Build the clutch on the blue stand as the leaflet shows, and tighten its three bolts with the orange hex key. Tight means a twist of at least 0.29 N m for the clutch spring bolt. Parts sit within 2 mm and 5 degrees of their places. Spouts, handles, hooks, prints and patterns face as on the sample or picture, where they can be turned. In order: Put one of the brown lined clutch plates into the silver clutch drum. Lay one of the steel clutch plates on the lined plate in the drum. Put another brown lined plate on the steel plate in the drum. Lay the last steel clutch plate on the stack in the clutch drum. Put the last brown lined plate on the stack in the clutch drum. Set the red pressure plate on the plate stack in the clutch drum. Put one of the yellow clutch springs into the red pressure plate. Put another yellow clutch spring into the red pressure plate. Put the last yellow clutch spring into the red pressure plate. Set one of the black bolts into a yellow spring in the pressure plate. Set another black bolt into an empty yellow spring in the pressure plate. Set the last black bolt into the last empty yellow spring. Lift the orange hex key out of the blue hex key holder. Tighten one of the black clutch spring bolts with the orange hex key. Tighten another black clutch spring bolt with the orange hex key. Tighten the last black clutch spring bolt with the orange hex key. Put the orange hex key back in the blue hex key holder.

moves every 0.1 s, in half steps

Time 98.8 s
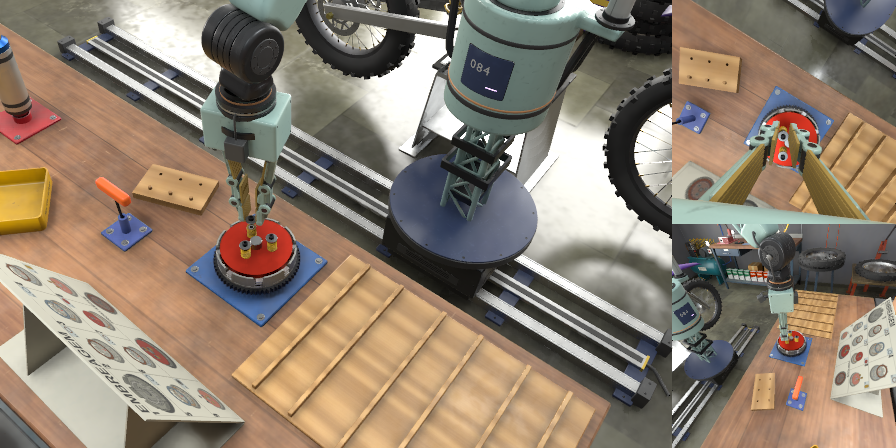C548 R480710442500600501596500473019e540547506

R500500500
hold
R498504499
R500510500
R500514500
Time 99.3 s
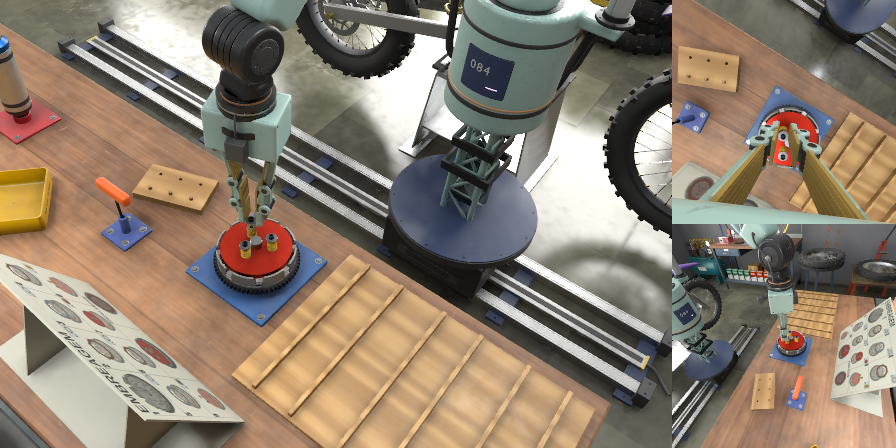C548 R480711442500600500596500473019e540547506

R500512500
R500512500
R500510500
R500506500
R500502500
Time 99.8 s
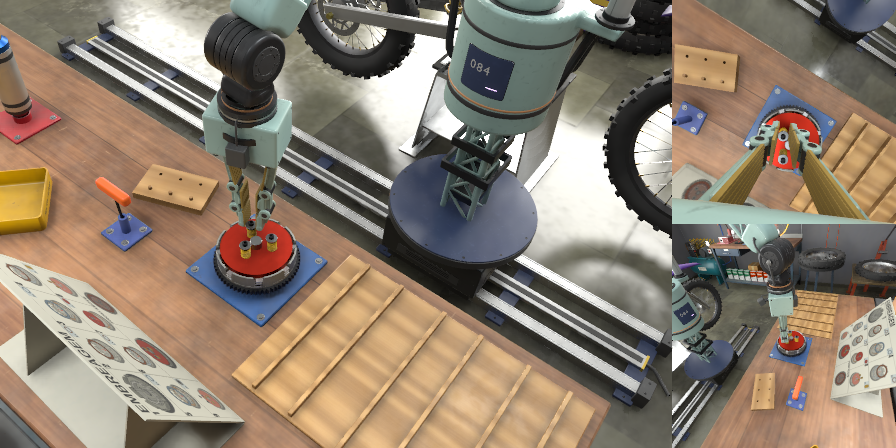C548 R480713442499600500596501473019e539549505

hold
hold
R500502500498500499513
hold
hold
hold
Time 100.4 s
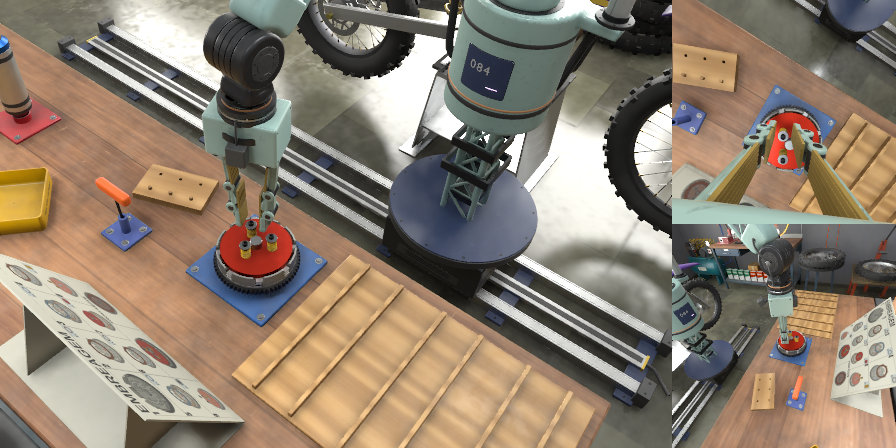C548 R480714442500600500596500473032e539549505

hold
hold
R500482500
R497462500500500500518
R486444502500494500500
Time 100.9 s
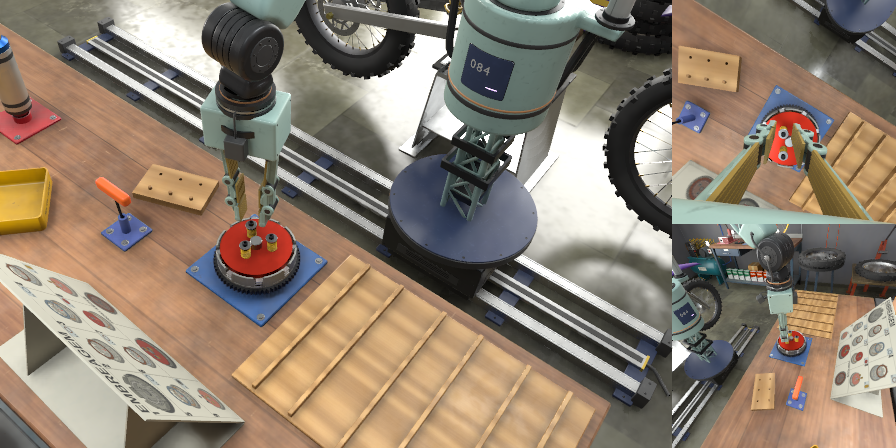C548 R479708442500600499596500474036e540547506

R469442504500484500500
R454458508501474498500
R444476508501466498500
R437492508500462500500
R434496508502462501500
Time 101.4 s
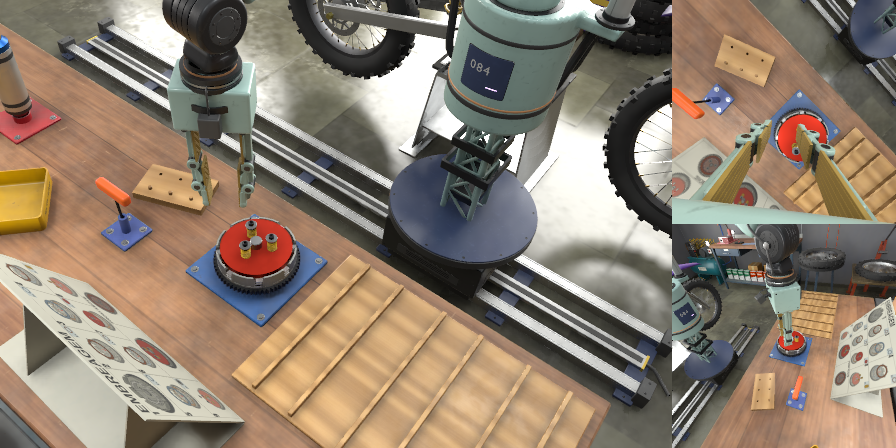C548 R466700444501600500600499500050e536547510

R433494510500462503500
R434496508499464502500
R434494511499464502500
R433494510499464502500
R433494510500462503500
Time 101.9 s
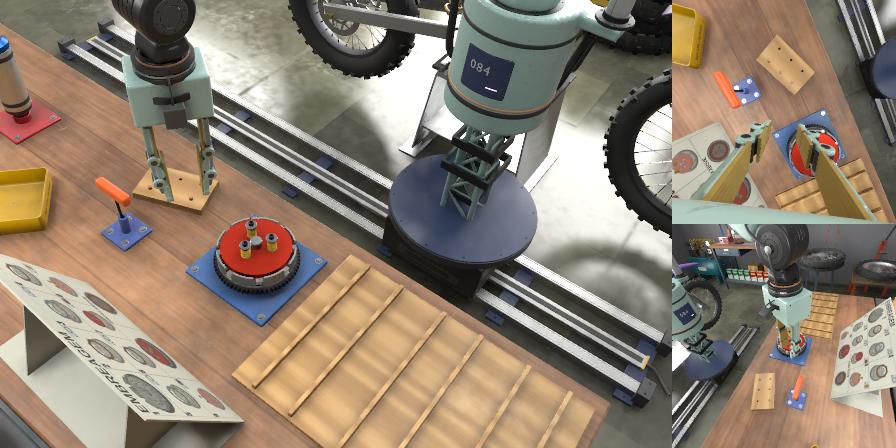C548 R449699446501600500594499533050e527554513

R434496511500462503500
R434496508499462502500
R433494510499464502500
R433494510499464502500
R437496508499464502500
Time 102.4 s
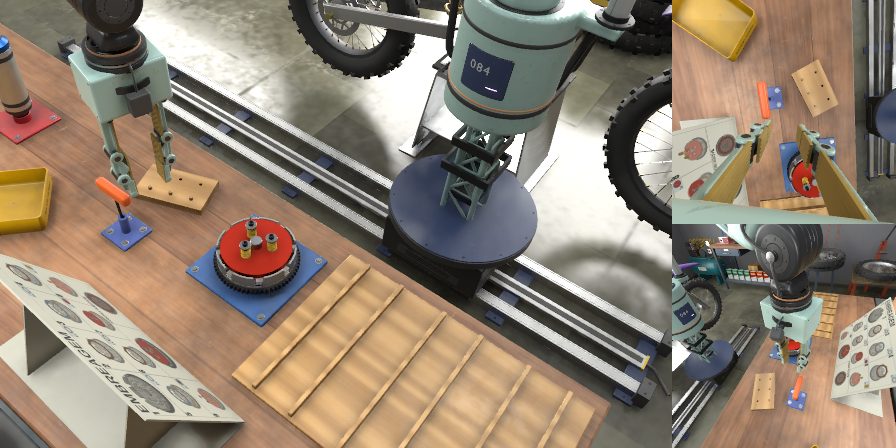C548 R432697448501600500578499563050e517564515

R436502509500464503500
R433506510499466504500
R442510507499472502500
R452510507499482502500
R473510502
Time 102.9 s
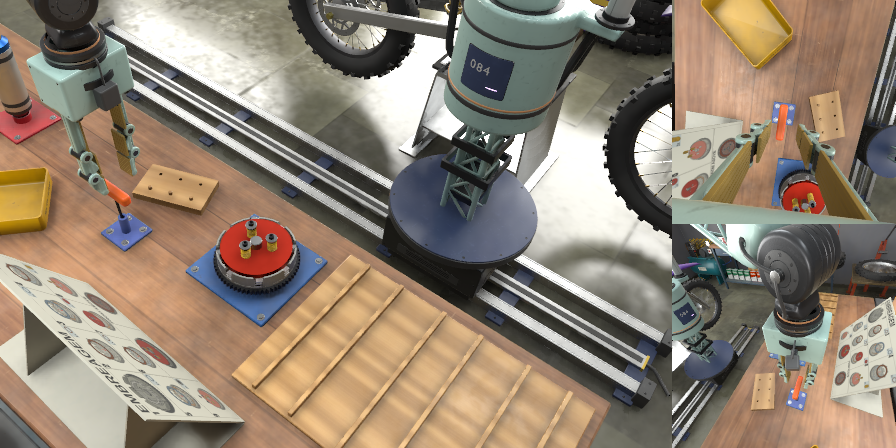C548 R418699451501600500560499580050e509576516

R492504501500498503500
hold
hold
R497512498501500498500
R492524497504502498500
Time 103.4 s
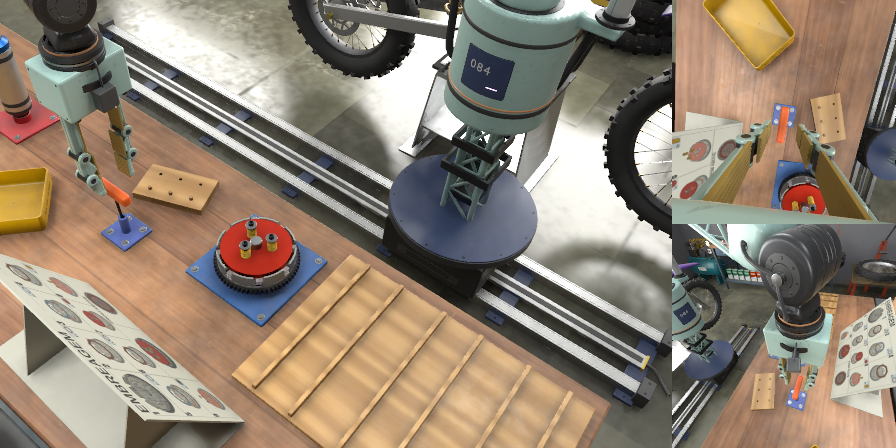C548 R417700450501600501560499580050e508578515

R492540497504502498500
R498540499
R500538500
R500530500
R502518501
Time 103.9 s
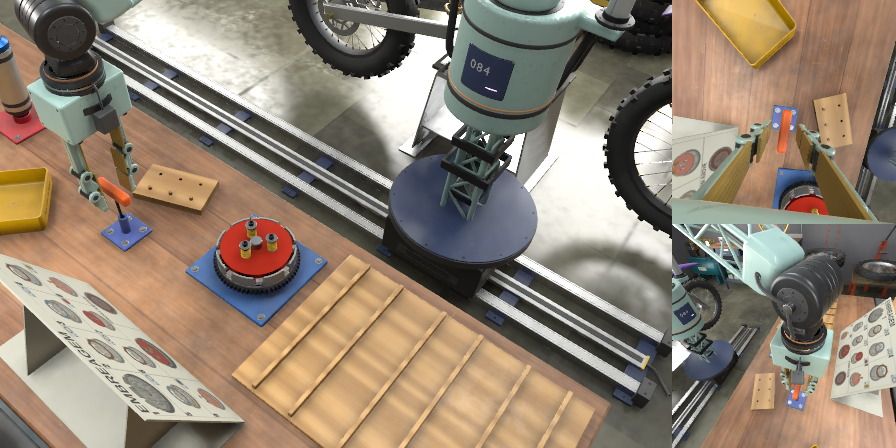C548 R416709450502600503561497579050e506586513

hold
hold
R500498500500500500460
R500500500501500498460
R500500500500500500460
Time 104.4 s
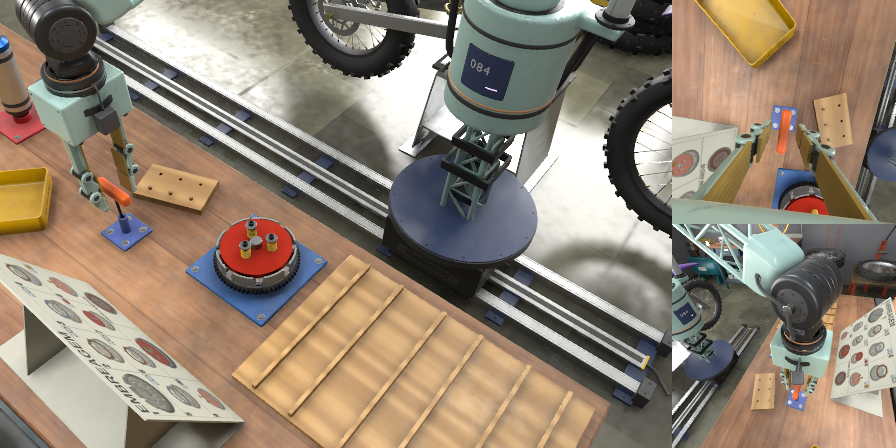C548 R417709450502600503561497579047e506586513

hold
R500500500500500500460
hold
hold
hold
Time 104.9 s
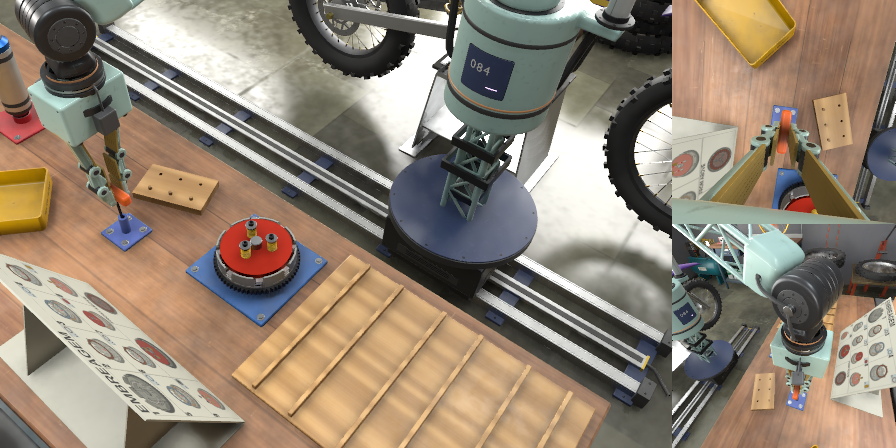C548 R417709450502600503561497579016e505586513

hold
hold
R500482500
R498460499
R498428499
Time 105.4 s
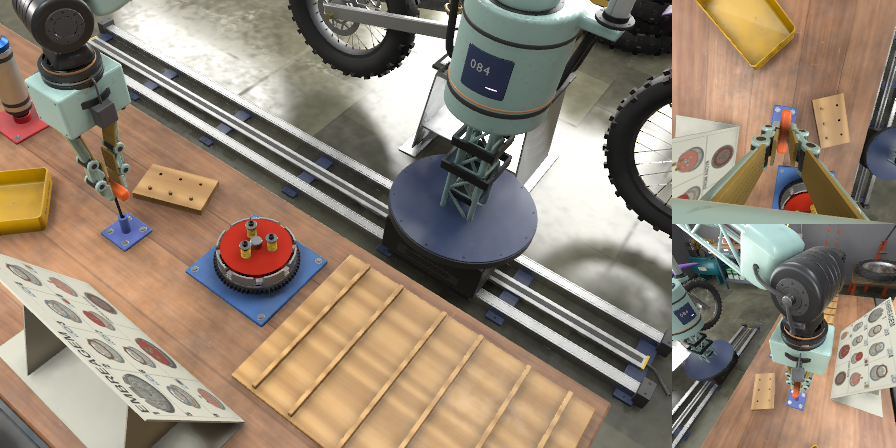C548 R416704450502600503561497579016e506584514

R498412499
R506398499
R516398499
R532424497501488498500
R545456494501474498500
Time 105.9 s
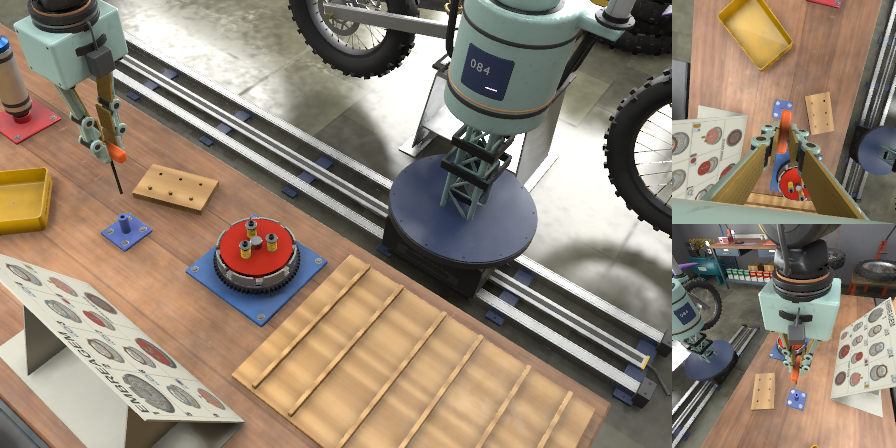C548 R421681450501600502556498583016e511572516

R556482489500466500500
R561490488500464500500
R566494489498462499500
R567500488500462497500
R570500487500462497500
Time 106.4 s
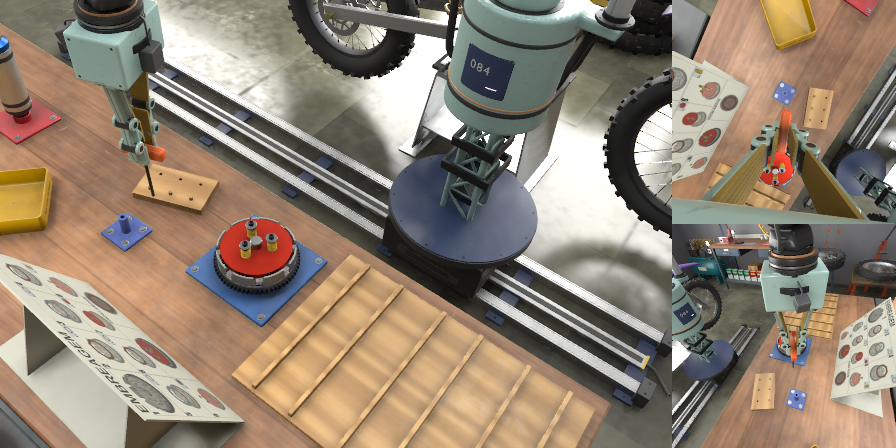C548 R437680447500600502526498597016e522557516

R571500486500462497500
R571498488500462497500
R568500489500462497500
R570500487500462497500
R570500487498462499500
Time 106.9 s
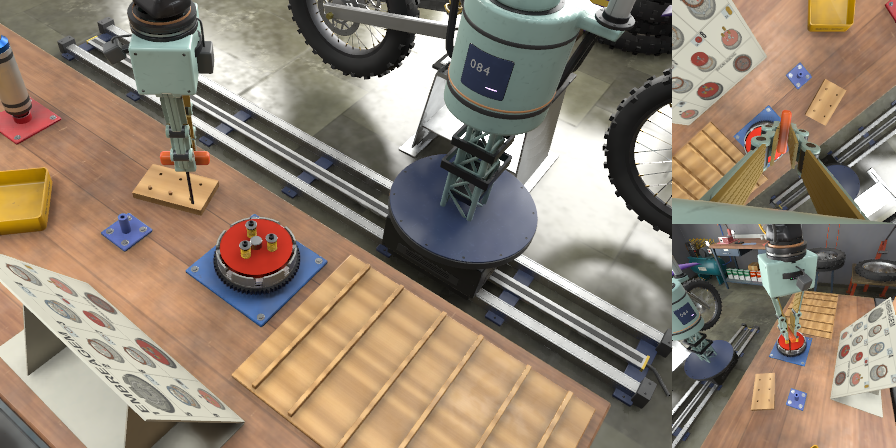C548 R455680443500600501492499600016e533546515

R570498487500462500500
R571498488500462497500
R570500487500462497500
R567502488500462497500
R561504488500464497500
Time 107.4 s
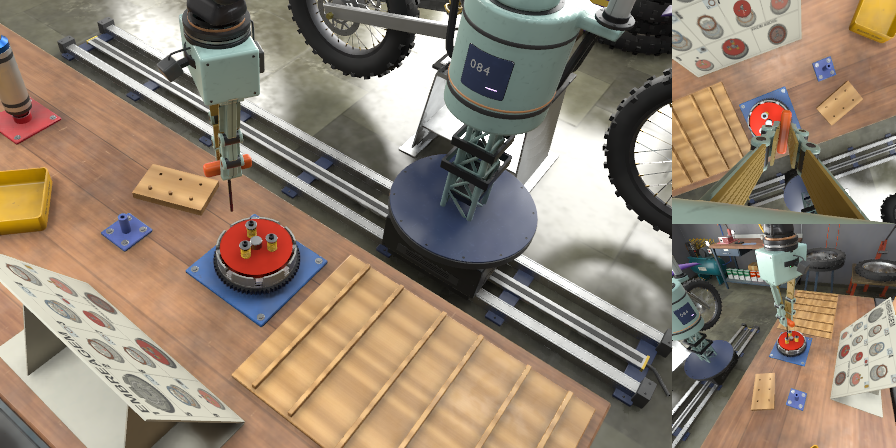C548 R473680440499600500458500591016e543537514

R552510491500468497500
R535522494500482497500
R518528496
R506522499
R500508500500500500500
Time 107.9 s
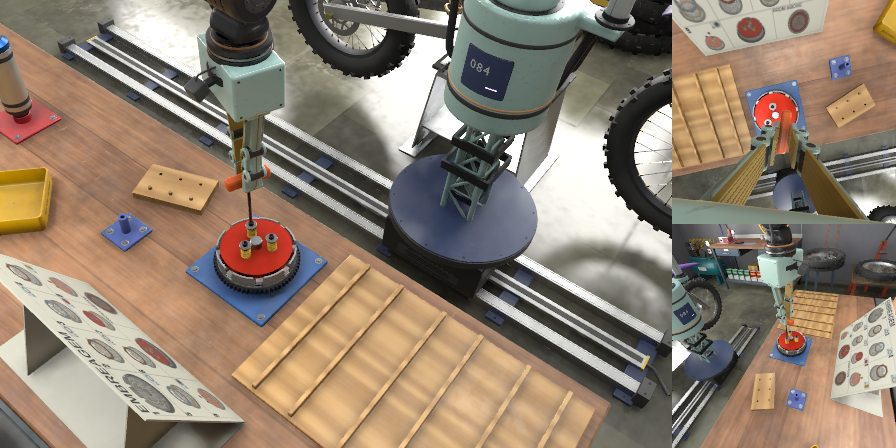C548 R479686439500600500448500586016e546536512

R499498502
R500500500
hold
hold
R500502500
R502506501
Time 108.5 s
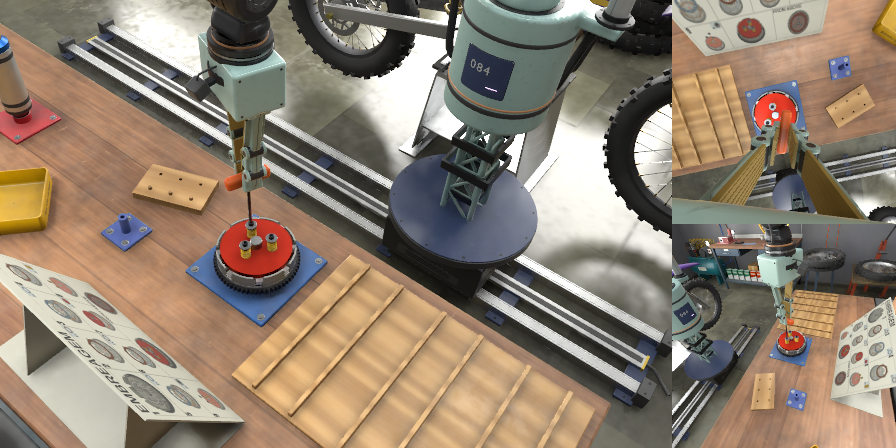C548 R479685439500600500448500586016e546536512

R502508501
R502508501
hold
hold
R500504500501534498500
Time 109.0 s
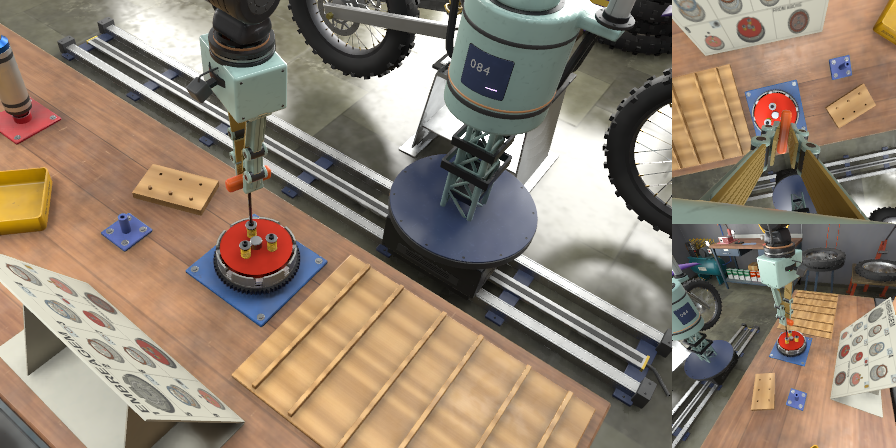C548 R479686439499600500448500586016e546536512

R500504500500566500500
R500504500500584500500
R502502501500586500500
R501500498501584498500
R501500498501582498500
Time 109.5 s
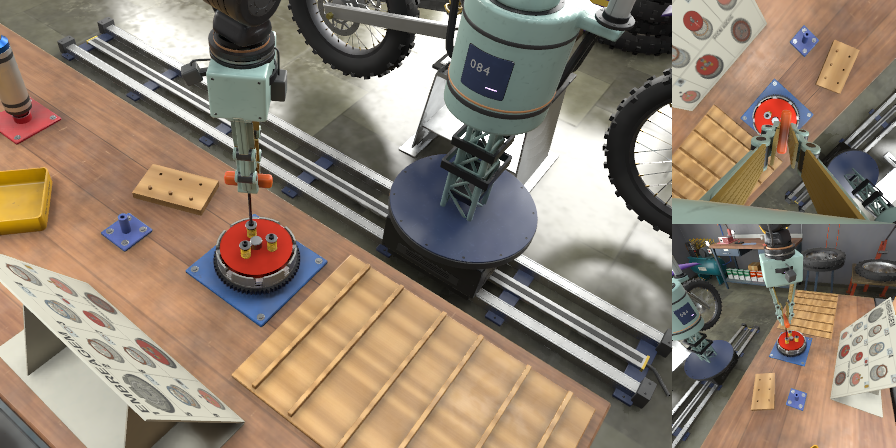C548 R479687439500600500514500599016e546536511

R501500498501584498500
R500500500500584500500
R500500500498584499500
R500502500498584499500
R498502499500584497500
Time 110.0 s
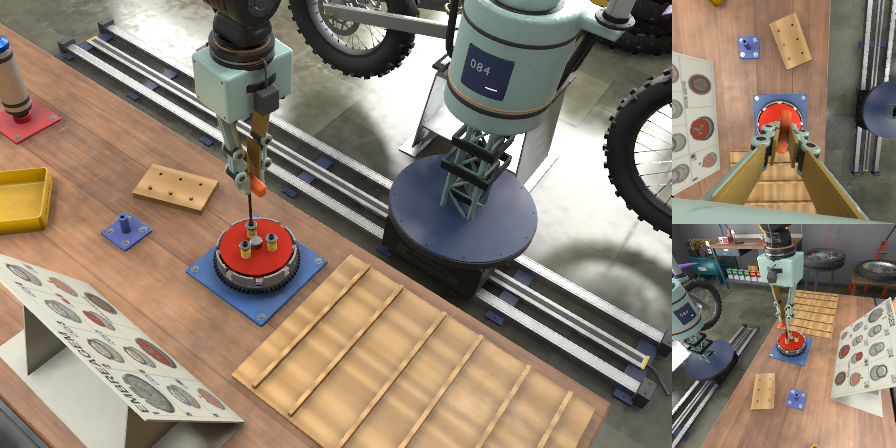C548 R479687439499600500578501563016e546537511

R498502499501584498500
R500502500500586500500
R500502500497586500500
R500502500498584499500
R498502499500584497500
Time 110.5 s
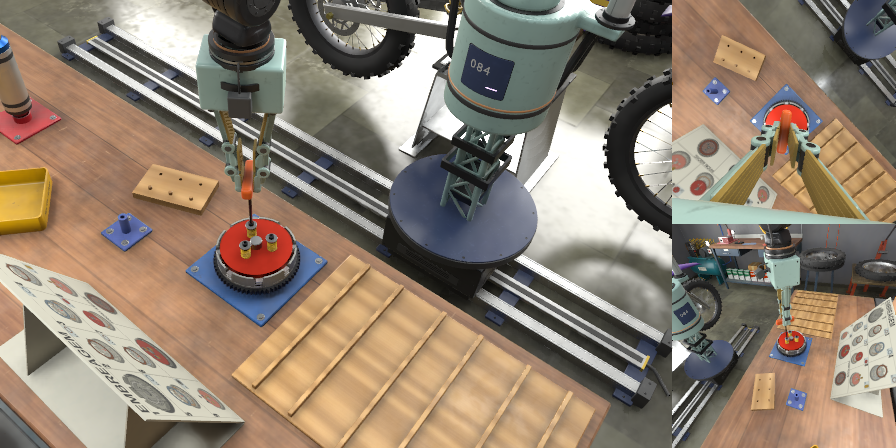C548 R479687439500600500600500491016e546537511

R498502499501584498500
R502502501499584502500
R500504500500584500500
R500504500498584499500
R497504500498584499500
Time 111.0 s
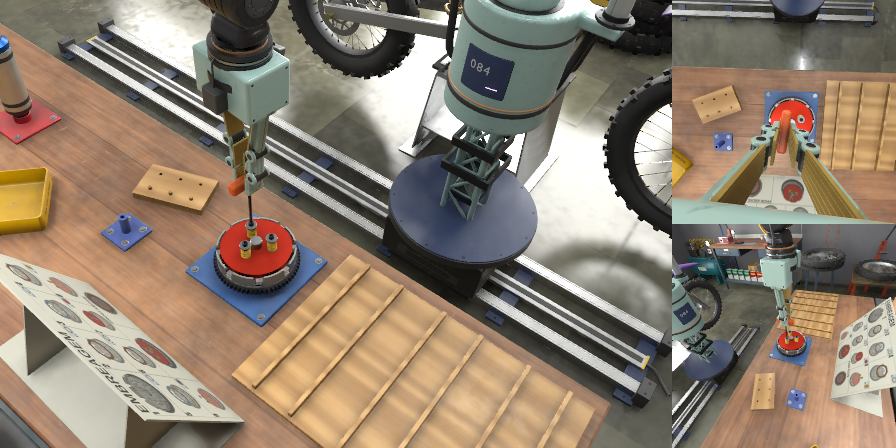C548 R479687439500600501566500425016e545537511

R499504502500584500500
R500504500500586500500
R500504500500584500500
R499502502500584500500
R499502502500584500500
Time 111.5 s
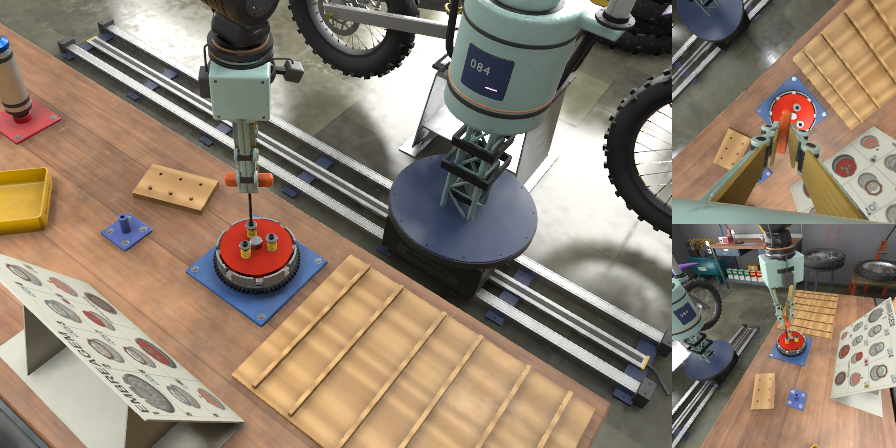C548 R479687439500600500497500400016e545537511

R499504502500584500500
R502504501499584502500
R500504500500586500500
R498504499501586498500
R499504502500584500500
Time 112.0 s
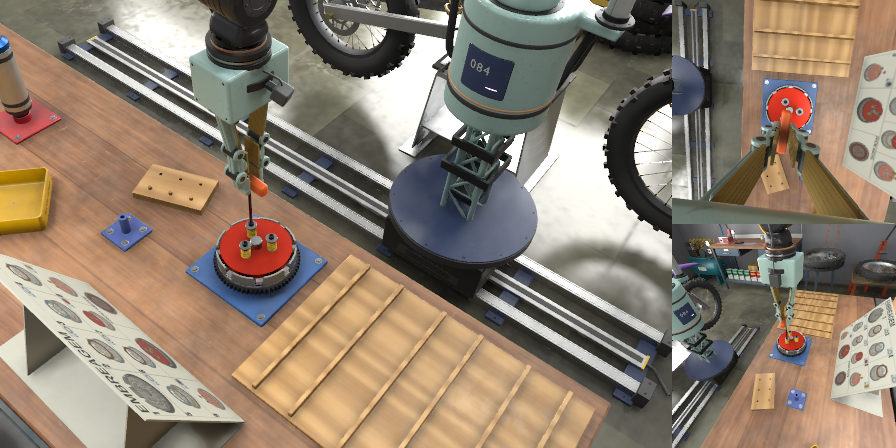C548 R479687439501600500428501430016e545537511

R500504503500584500500
R502504501500584500500
R500504500503584500500
R502504501502584501500
R502504501500584500500
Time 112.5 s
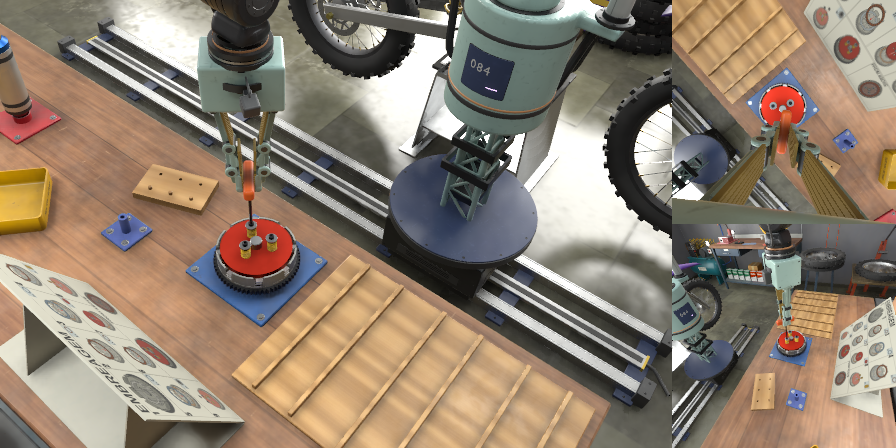C548 R479687439500600500400500499016e546537511

R502504501501584498500
R500504500501574498500
R500504500501544498500
R502504501500516500500
hold
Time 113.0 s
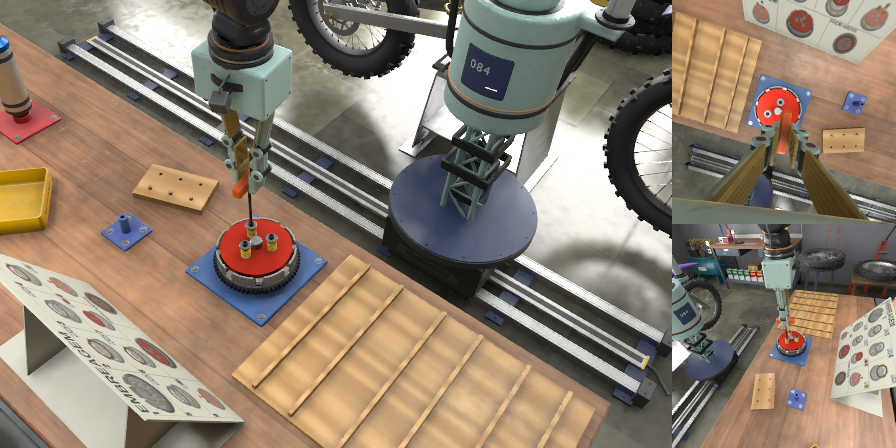C548 R479687439500600499412500547016e546536512

hold
R500496500
R500490500501492498500
R500488500501466498500
R500494500500436500500
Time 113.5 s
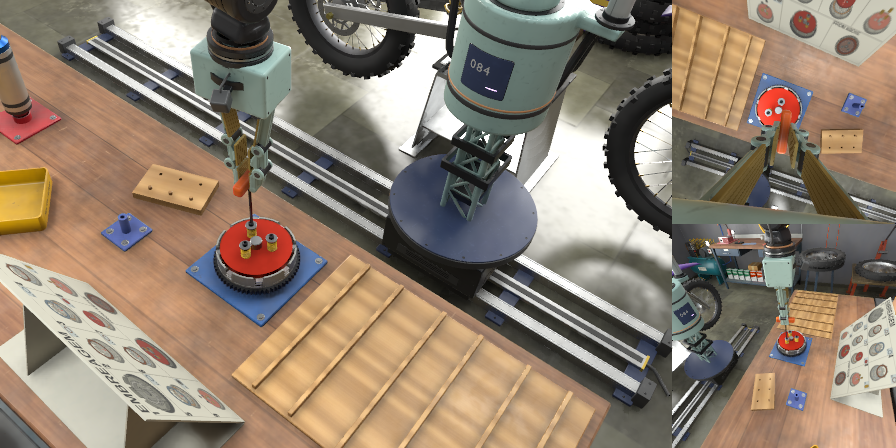C548 R479686439500600500408500539016e546536512

R497500500500418500500
R497500500500416500500
R498500499500418500500
R500500500500418500500
R500500500500416500500
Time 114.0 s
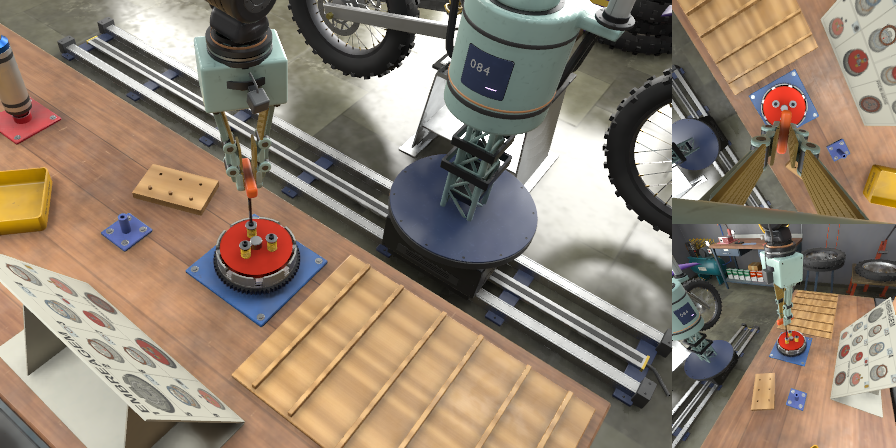C548 R479686439500600500406500467016e546536512

R500500500500416500500
R500500500500416500500
R500500500500416500500
R500500500500416500500
R498500499500416500500
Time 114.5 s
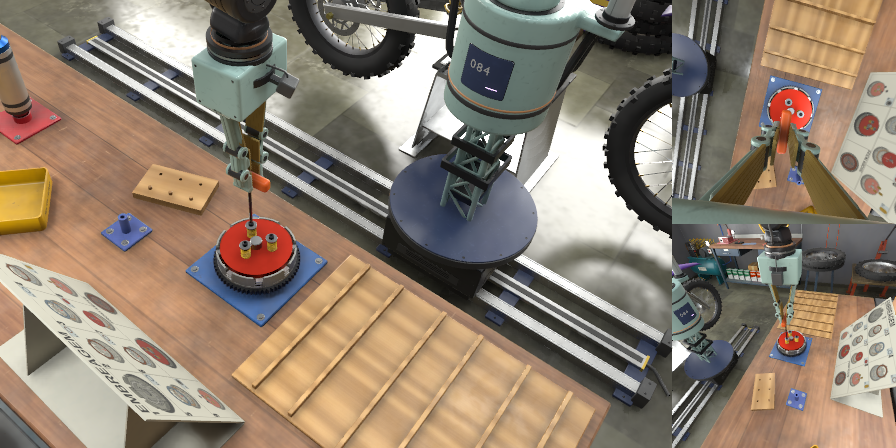C548 R479686439500600500455500411016e546536512

R498500499500416500500
R500500500500416500500
R500500500500416500500
R500500500500416500500
R501500498500416500500
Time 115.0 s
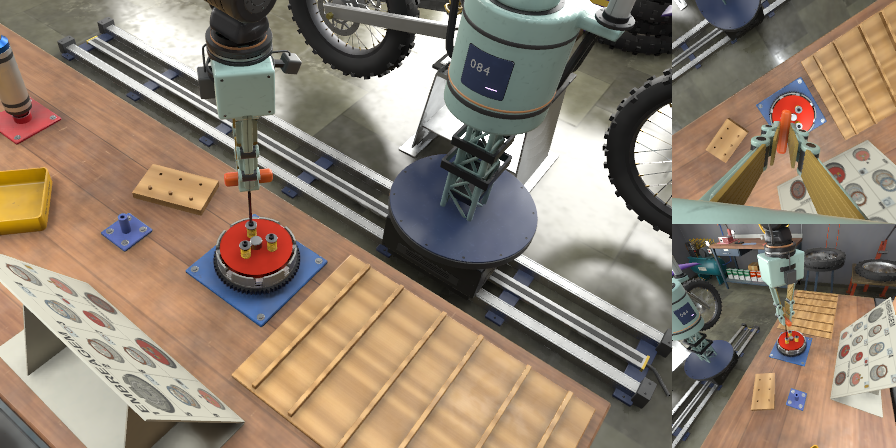C548 R479686439500600500528500404016e546536512

R501500498500416500500
R500500500500416500500
R500500500500416500500
R500500500500416500500
R501500498500416500500
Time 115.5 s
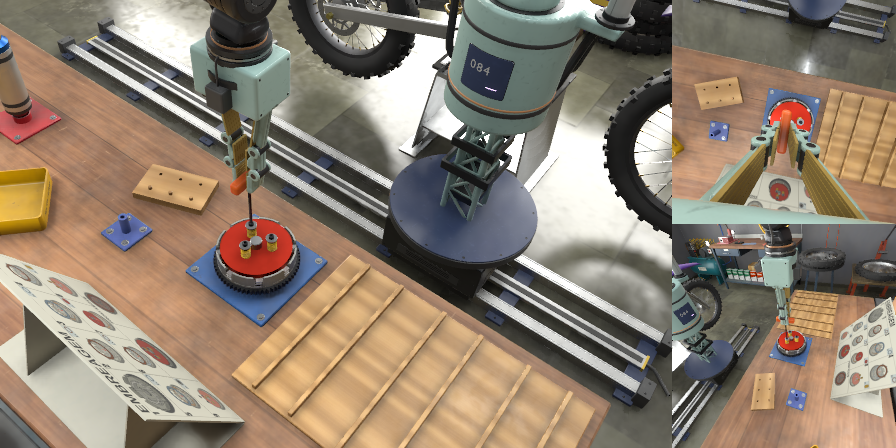C548 R479686439500600500587500450016e546536512

R500498500500416500500
R500500500500416500500
R500500500500416500500
R501500498500416500500
R502500501500416500500
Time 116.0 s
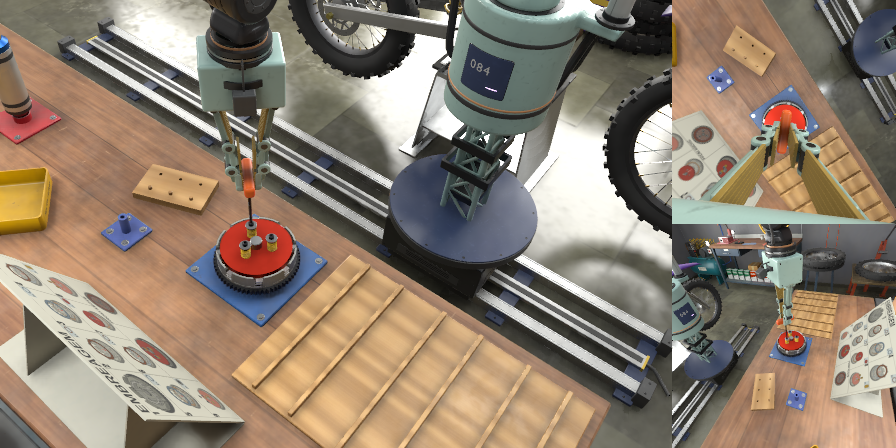C548 R479686439500600500597500523016e546537512

R502500501500416500500
R500500500500416500500
R500498500500416500500
R500500500500416500500
R500500500500416500500
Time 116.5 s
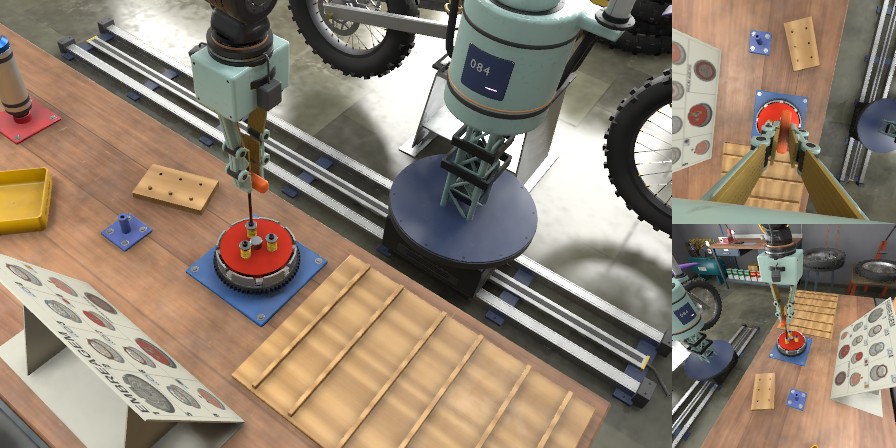C548 R479686439500600500555500584016e546536512

R500500500500416500500
R502500501500416500500
R502500501500420500500
R500504500500446500500
R500508500
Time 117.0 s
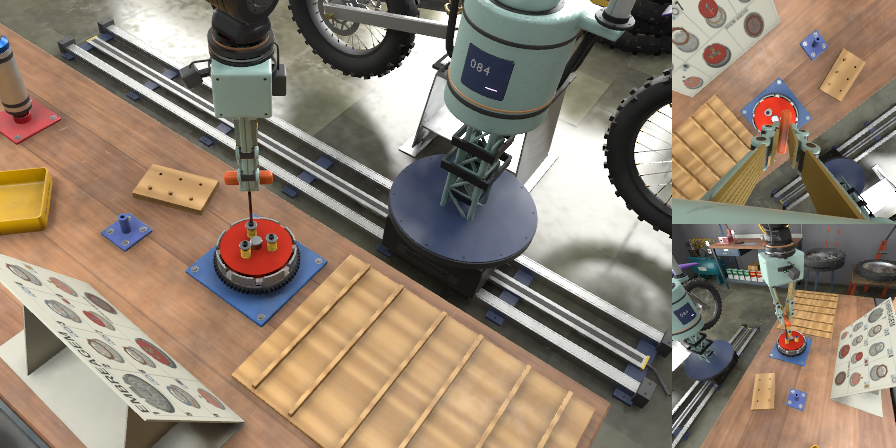C548 R479686439500600500490500599016e546536512

R500510500500496500500
hold
hold
hold
R500500500501534498500
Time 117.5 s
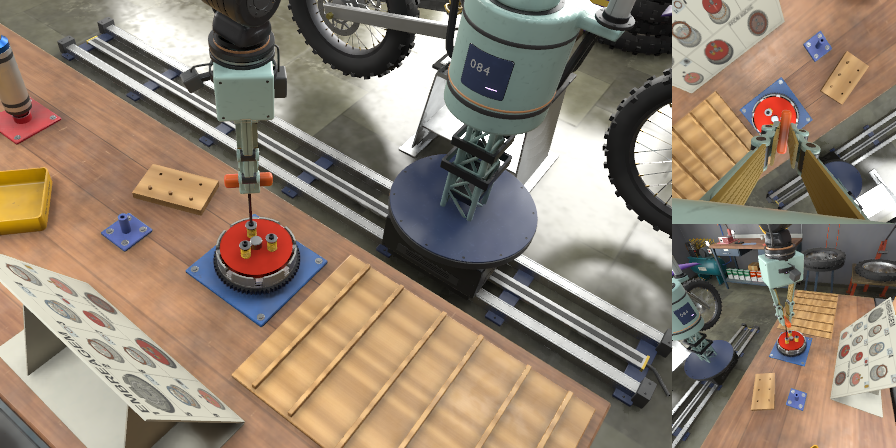C548 R479687439500600500488500599016e546537511

R500500500500568500500
R500500500500584500500
R500500500500584500500
R498500499501582498500
R500500500501582498500
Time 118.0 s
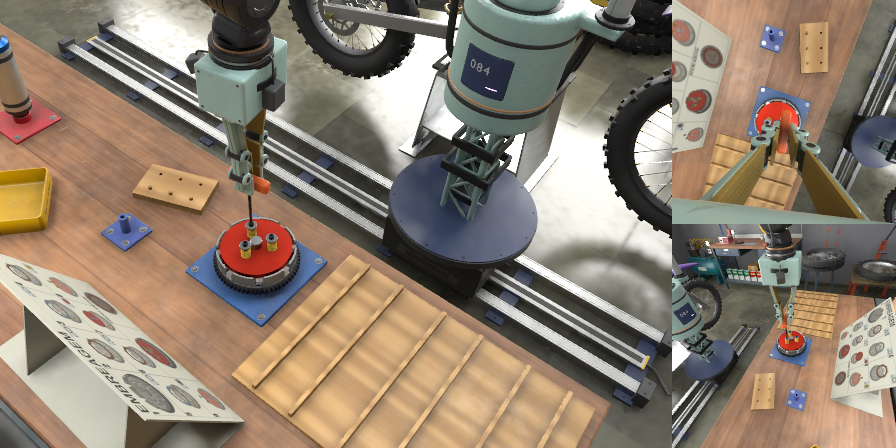C548 R479687439500600500553500585016e546537511

R500500500500584500500
R500500500500584500500
R500500500500584500500
R498502499501584498500
R500502500500584500500
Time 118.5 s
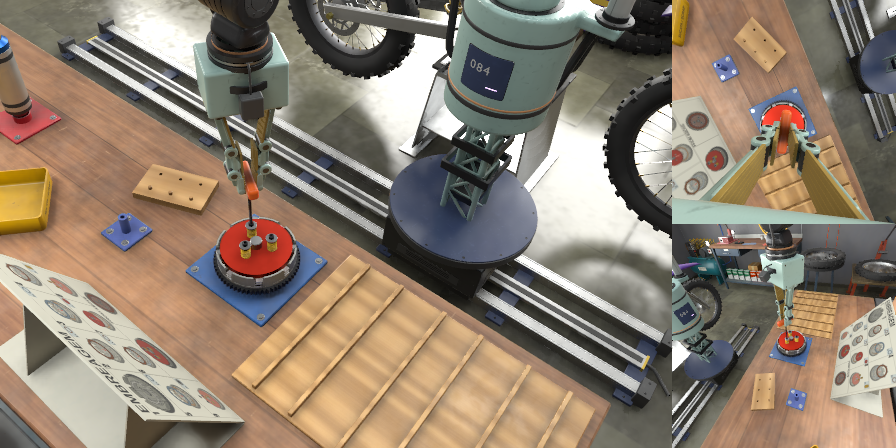C548 R479687439500600500597500525016e545537511

R500502500500584500500
R500502500500584500500
R500502500500584500500
R500502500500584500500
R499502502500586500500
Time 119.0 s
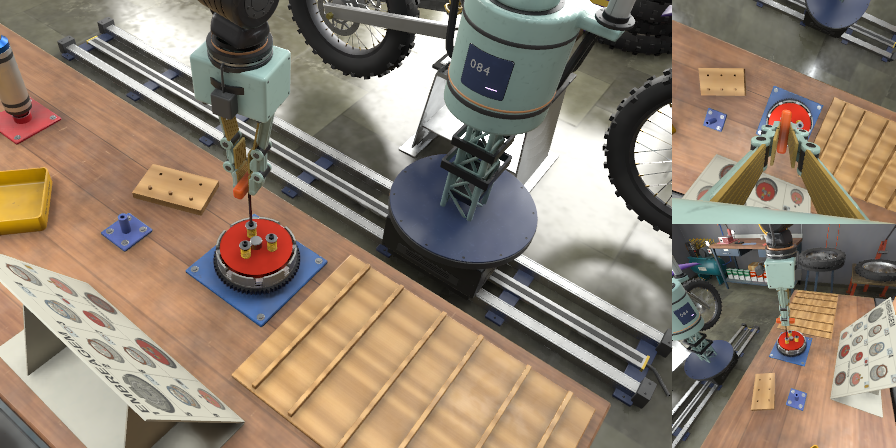C548 R479687439500600500588500452016e546537511

R499502502500586500500
R499502502500584500500
R500502500500584500500
R500502500500584500500
R500502500500584500500
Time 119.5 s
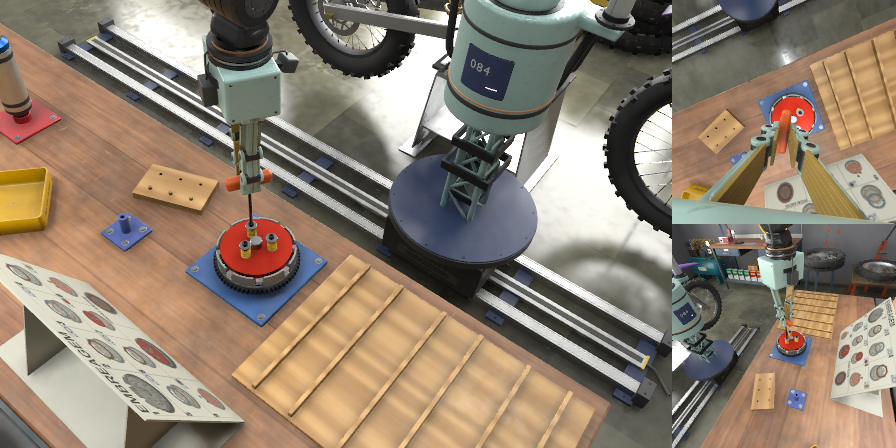C548 R479687439500600500530500405016e545537511

R499502502500584500500
R499502502500584500500
R500502500500584500500
R500502500500584500500
R502502501500584500500
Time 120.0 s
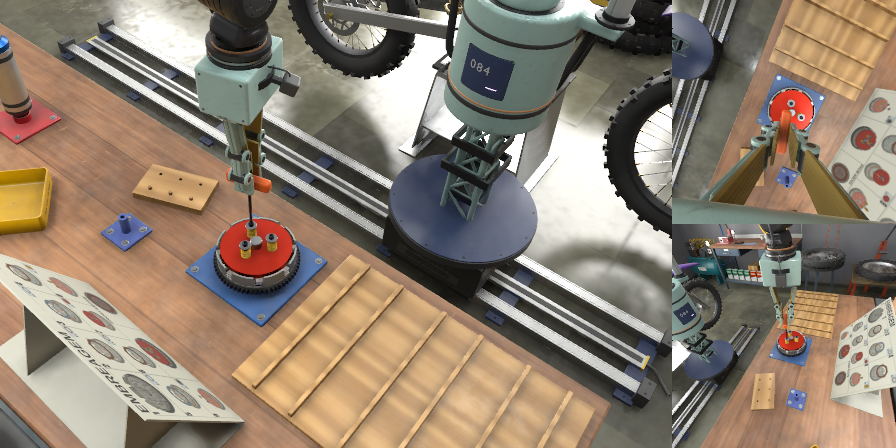C548 R479687439500600500456500410016e545537511

R500504500500584500500
R500504500500584500500
R500504500500584500500
R500504500500584500500
R500504500500584500500
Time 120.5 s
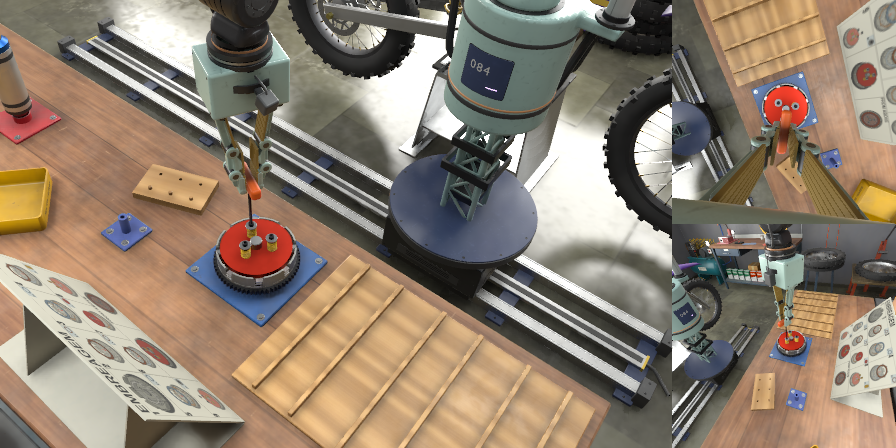C548 R479687439500600500407500465016e545537511

R500504500500584500500
R502504501500584500500
R502504501500584500500
R500504500500582500500
R500504500501554498500
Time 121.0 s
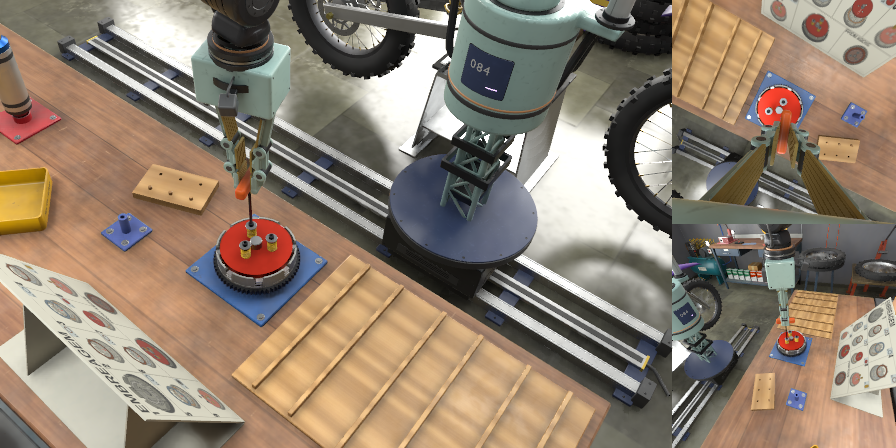C548 R479687439500600500408500538016e546537512

R500504500500522500500
hold
hold
R498496499
R500490500501494498500
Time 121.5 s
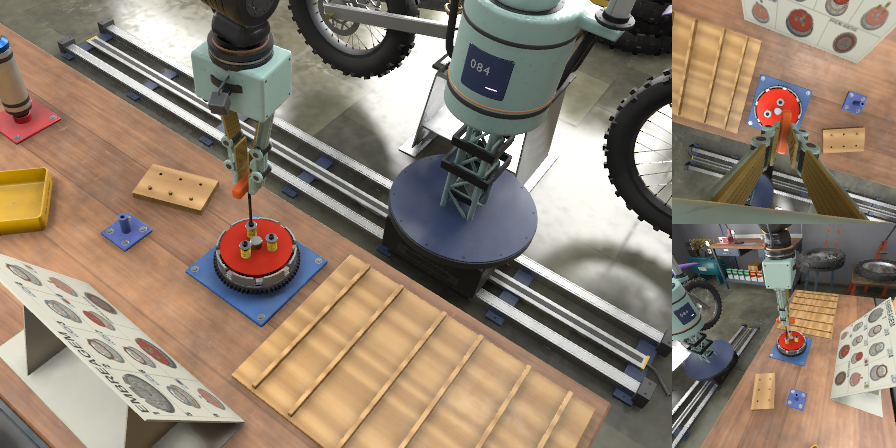C548 R479687439500600500412500547016e546537511

R500490500500466500500
R500494500500434500500
R498500499500418500500
R498500499500416500500
R500500500500418500500
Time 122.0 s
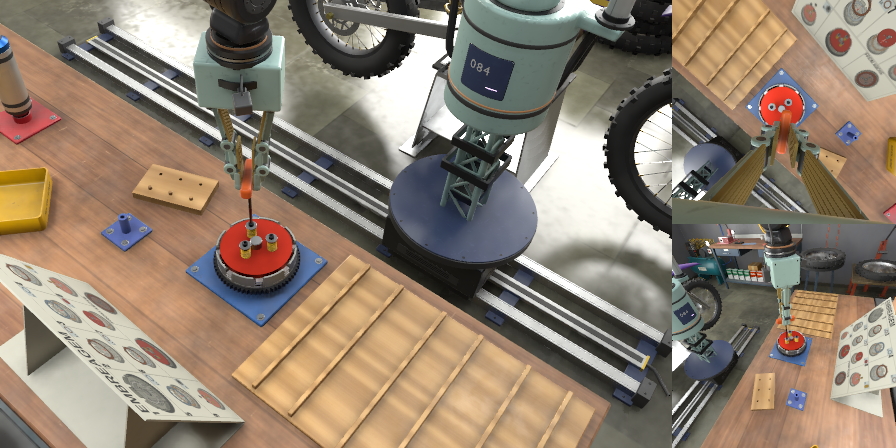C548 R479686439500600500400500495016e546537512

R500500500500418500500
R500500500500416500500
R500500500500416500500
R500500500500416500500
R498500499500416500500
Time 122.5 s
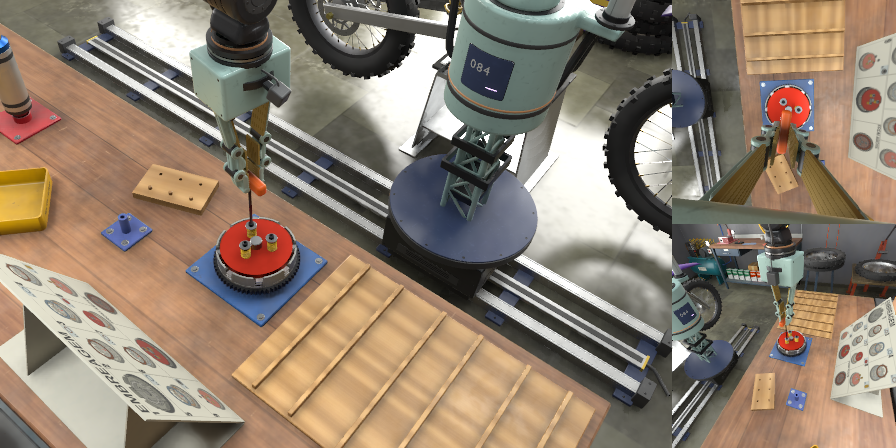C548 R479686439500600500430500428016e546536512

R498500499500416500500
R500500500500416500500
R500500500500416500500
R500500500500416500500
R500500500500416500500
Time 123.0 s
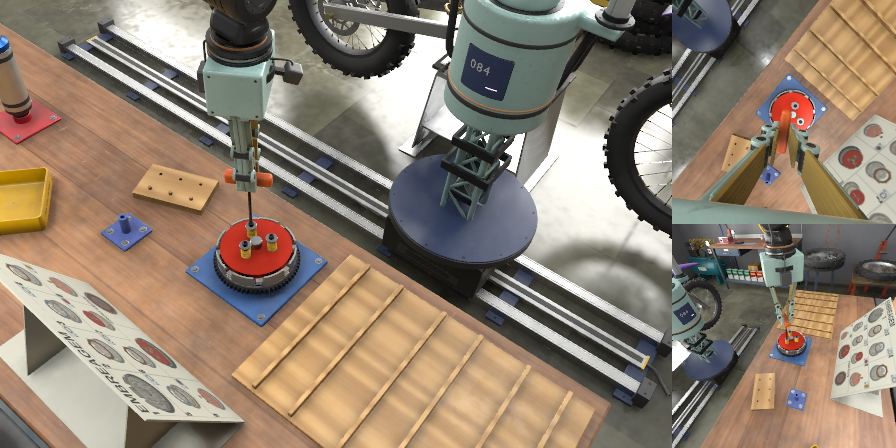C548 R479686439500600500499500400016e546537512

R500500500500416500500
R500500500500416500500
R501500498500416500500
R501500498500416500500
R501498498500416500500
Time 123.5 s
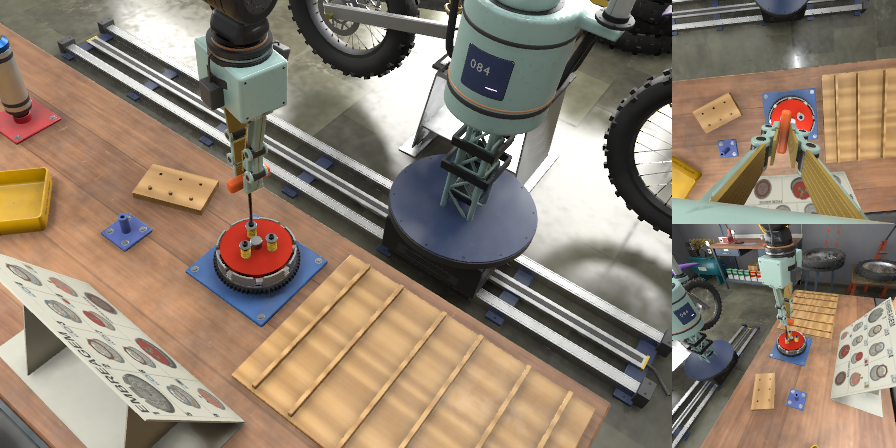C548 R479686439500600500568500427016e546537511

R500500500500416500500
R500500500500416500500
R500500500500416500500
R500500500500416500500
R500500500500416500500
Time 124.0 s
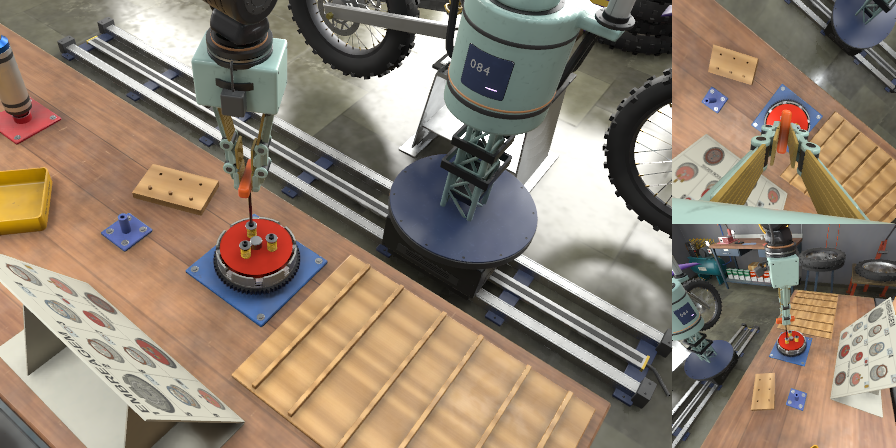C548 R479686439500600500600500493016e546537511

R500500500500416500500
R502500501500416500500
R502500501500416500500
R500500500500416500500
R500500500500416500500
